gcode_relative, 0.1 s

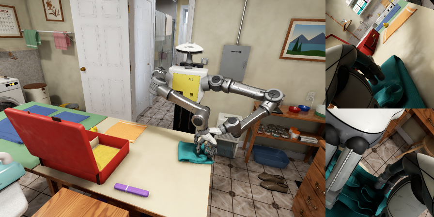R 588 229 872, 9 -25 -96, -22 94 -26, 48, tips 13 19 134, 25 83 136, 7 83 135, -11 43 71. L 500 204 871, 27 -32 -91, -14 92 -37, 49, tips 13 -18 134, 25 -83 135, 7 -84 136, -11 -84 131. Base. Camera 1439 225 1497, -88 -27 -40, -31 95 4

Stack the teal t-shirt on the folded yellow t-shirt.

T1 G91 G1 X-0.2 Y2.4 Z0.2 A0.0 B0.0 C0.0 S48.4
T2 G91 G1 X-0.7 Y1.8 Z-0.1 A0.5 B0.2 C0.0 S49.0
